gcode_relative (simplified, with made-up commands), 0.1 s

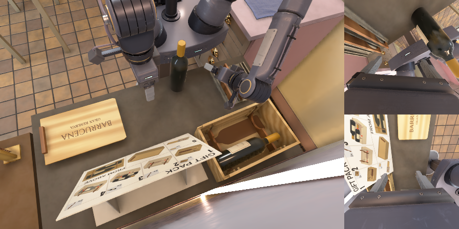R 423 -250 1156, 0 0 -100, -100 -7 0, 80. L 356 61 983, -77 3 -63, -40 -80 45, 110. Base. Camera 721 -296 1625, -36 17 -92, 34 94 4

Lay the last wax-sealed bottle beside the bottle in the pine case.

T2 G91 G1 X-0.9 Y-7.0 Z-3.6 A1.6 B1.9 C3.0 S109.7
